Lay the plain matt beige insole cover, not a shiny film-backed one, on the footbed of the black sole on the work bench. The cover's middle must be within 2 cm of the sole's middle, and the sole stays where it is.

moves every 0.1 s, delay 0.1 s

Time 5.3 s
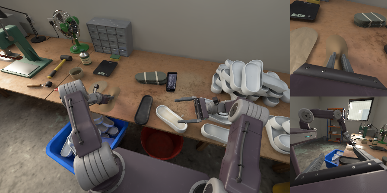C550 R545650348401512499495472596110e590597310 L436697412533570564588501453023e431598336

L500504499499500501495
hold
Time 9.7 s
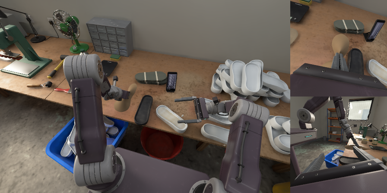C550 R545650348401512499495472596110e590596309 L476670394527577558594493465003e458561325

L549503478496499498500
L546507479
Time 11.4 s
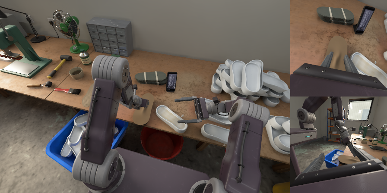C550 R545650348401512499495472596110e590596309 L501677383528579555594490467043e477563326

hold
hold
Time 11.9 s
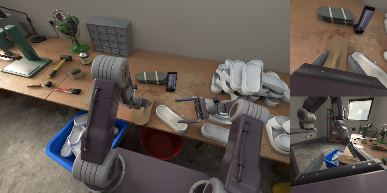C550 R545650348401512499495472596110e590596309 L501677383528579555594490467075e477563326

L489472486503504502500
L482464481505507503500
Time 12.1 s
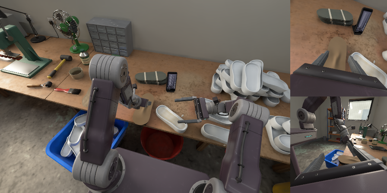C550 R545650348401512499495472596110e590596309 L500674382528578555593491465075e476560323

L476463476506508504500
L472468475505507504500
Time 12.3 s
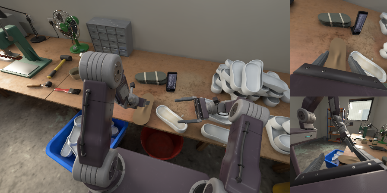C550 R545650348401512499495472596110e590596309 L497666378529577557592494461075e472554317

L474475478503505502500
L479483483501503501500
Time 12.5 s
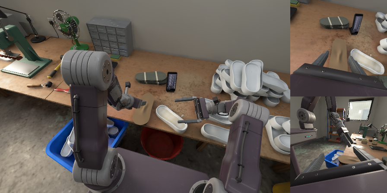C550 R545650348401512499495472596110e590597309 L491659373530575558590499456075e468548309

L488491491
hold
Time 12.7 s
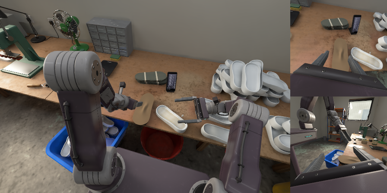C550 R545650348401512499495472596110e590597309 L486655369531575559588500453075e465545304

hold
hold
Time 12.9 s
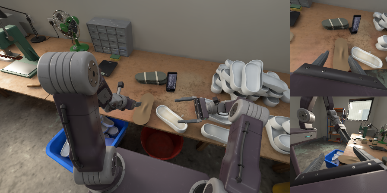C550 R545650348401512499495472596110e590597309 L485654369531575558588500453075e465545303

hold
L499499498
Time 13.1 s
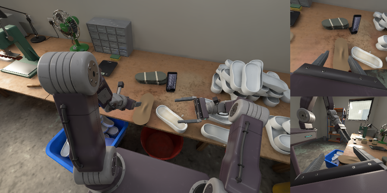C550 R545650348401512499495472596110e590597309 L485654369531575558588500453075e464545303

hold
hold
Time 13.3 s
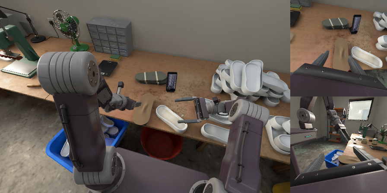C550 R545650348401512499495472596110e590597309 L485654368531575558588500453075e465545302

hold
hold
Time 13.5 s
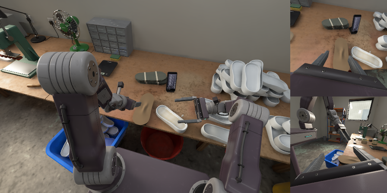C550 R545650348401512499495472596110e590597309 L485654368531575558588500453075e464545302

hold
hold
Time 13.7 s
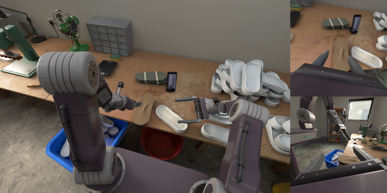C550 R545650348401512499495472596110e590597309 L485654368531575558588500453075e464545302

hold
hold
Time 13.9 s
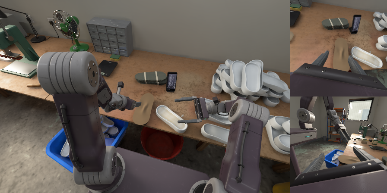C550 R545650348401512499495472596110e590597309 L485654368531575558588500453075e464545302

hold
hold
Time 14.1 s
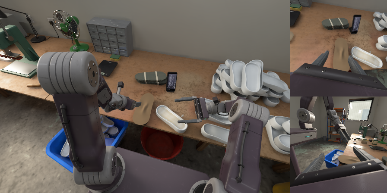C550 R545650348401512499495472596110e590597309 L485654368531575558588500453075e464545302

done
